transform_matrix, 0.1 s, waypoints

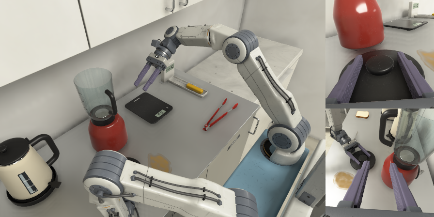R 805 -10 296, 0 84 -54, 100 0 0, 38. L 723 193 36, 76 -64 -12, -64 -77 0, 66. Camera 238 493 832, 50 -56 -66, -75 -66 -1
right matrix: 0.003 1.000 -0.001 0.805 0.544 -0.001 0.839 -0.010 0.839 -0.003 -0.544 0.296; gripper: 0.038
left matrix: 0.096 -0.643 0.760 0.723 -0.079 -0.766 -0.638 0.193 0.992 0.001 -0.124 0.036; gripper: 0.066

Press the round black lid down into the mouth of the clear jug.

right matrix: -0.003 1.000 -0.003 0.804 0.542 0.004 0.841 -0.010 0.841 0.001 -0.542 0.296
left matrix: 0.090 -0.645 0.759 0.724 -0.082 -0.764 -0.640 0.193 0.993 -0.005 -0.122 0.035; gripper: 0.041
